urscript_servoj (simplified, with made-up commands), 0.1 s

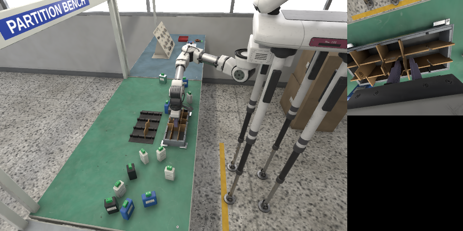R joints 23 96 -99 121 -90 79 -90, 569 250 68, 0 0 -100, -14 99 0, 24. Torso joints 650. Base. Camera 320 1067 852, 24 -73 -64, -96 -29 -2
servoj([0.3949, 1.6722, -1.7359, 2.1200, -1.5727, 1.3735, -1.5635])
rq_move(199)
set_torso([0.650])
set_base([0.000, 0.000, 0.0000])

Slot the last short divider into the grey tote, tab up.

servoj([0.3977, 1.6810, -1.7212, 2.1222, -1.5576, 1.3811, -1.5653])
set_base([0.000, 0.000, -0.0001])
